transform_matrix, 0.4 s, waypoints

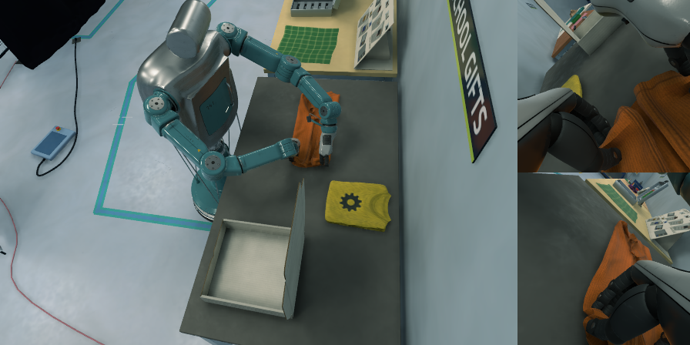R 506 0 18, 0 2 -100, -17 98 2, 11, tips 15 31 125, 21 56 126, 5 58 125. L 635 37 18, 1 -1 -100, -37 93 -2, 14, tips 15 -29 124, 21 -58 125, 4 -59 125. Base. Camera 972 -782 1230, -38 43 -82, 86 50 -13
right matrix: -0.985 -0.172 0.001 0.506 -0.172 0.985 0.019 0.000 -0.004 0.018 -1.000 0.018; gripper: 0.011; thumb: 0.015 0.031 0.125; index: 0.021 0.056 0.126; middle: 0.005 0.058 0.125
left matrix: -0.928 -0.372 0.009 0.635 -0.372 0.928 -0.013 0.037 -0.003 -0.016 -1.000 0.018; gripper: 0.014; thumb: 0.015 -0.029 0.124; index: 0.021 -0.058 0.125; middle: 0.004 -0.059 0.125
base: 0.000 0.000 0.000

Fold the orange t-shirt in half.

right matrix: -0.985 -0.172 0.001 0.506 -0.172 0.985 0.018 0.005 -0.004 0.018 -1.000 0.017; gripper: 0.000; thumb: 0.015 0.041 0.124; index: 0.021 0.047 0.124; middle: 0.005 0.050 0.125
left matrix: -0.928 -0.371 0.008 0.634 -0.371 0.928 -0.012 0.041 -0.003 -0.014 -1.000 0.016; gripper: 0.000; thumb: 0.015 -0.034 0.124; index: 0.021 -0.049 0.125; middle: 0.004 -0.052 0.125
